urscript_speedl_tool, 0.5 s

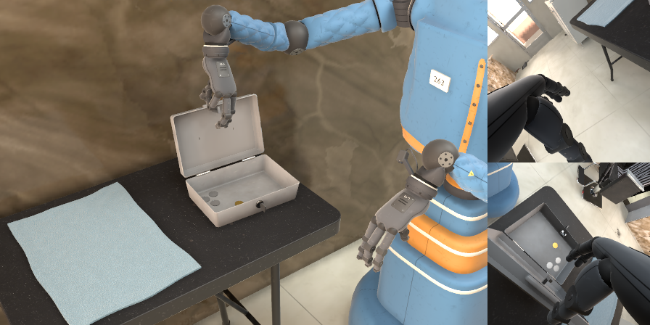R -84 670 1314, -40 90 19, 48 38 -79, 87, tips 17 -5 124, 28 98 125, 6 100 124, -13 40 66. L 293 808 940, 0 100 0, 82 0 57, 96, tips 17 13 122, 29 -106 123, 6 -107 125, -18 -107 121. Camera 895, 0 54 84, 100 1 0

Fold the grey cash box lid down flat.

speedl(in_tool([0.013, -0.030, 0.073, 0.00, 0.00, 0.00]), a=5) # right
rq_move(49) # right
set_thumb([0.000, 0.011, -0.001]) # right
set_index([-0.001, -0.010, 0.002]) # right
set_middle([0.000, -0.011, 0.001]) # right
set_ring([0.000, 0.001, -0.001]) # right
speedl(in_tool([0.000, 0.000, 0.000, 0.00, 0.00, 0.00]), a=5) # left
rq_move(0) # left
set_thumb([0.000, 0.000, 0.000]) # left
set_index([0.000, 0.000, 0.000]) # left
set_middle([0.000, 0.000, 0.000]) # left
set_ring([0.000, 0.000, 0.000]) # left
